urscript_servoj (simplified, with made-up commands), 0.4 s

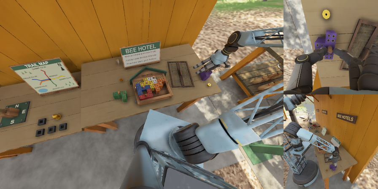R joints 46 42 46 101 -33 54 -106, 705 -135 98, -3 5 -100, -49 87 6, 17, tips 0 -22 175, 30 124 158, 0 18 176, -30 120 161. Torso joints 451. Base. Camera -3 224 759, 39 14 -91, 34 -94 0
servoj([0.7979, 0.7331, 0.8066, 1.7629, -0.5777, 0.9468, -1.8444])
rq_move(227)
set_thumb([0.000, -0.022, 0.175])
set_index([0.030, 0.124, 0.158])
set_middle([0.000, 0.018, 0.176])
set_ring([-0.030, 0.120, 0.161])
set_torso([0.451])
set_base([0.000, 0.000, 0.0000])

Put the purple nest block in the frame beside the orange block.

servoj([0.8006, 0.7278, 0.8105, 1.7614, -0.5733, 0.9528, -1.8473])
rq_move(255)
set_thumb([0.000, 0.003, 0.164])
set_index([0.030, 0.110, 0.168])
set_middle([0.000, -0.017, 0.159])
set_ring([-0.030, 0.110, 0.169])
set_base([0.000, 0.000, 0.0001])
